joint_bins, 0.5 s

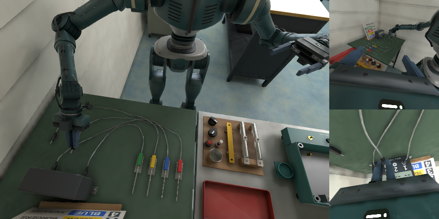R joints 34 62 -46 92 43 -48 38, 565 -418 66, 64 -7 -76, 10 99 -1, 11. L joints -23 43 53 120 132 -86 120, 304 332 319, 40 -90 -18, -92 -38 -12, 110. Torso joints 479. Base. Camera 747 -89 675, -52 2 -86, -5 100 6

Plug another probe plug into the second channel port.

147 93 123 93 120 124 114 0 128 128 128 128 128 128 128 255 128 128 128 128
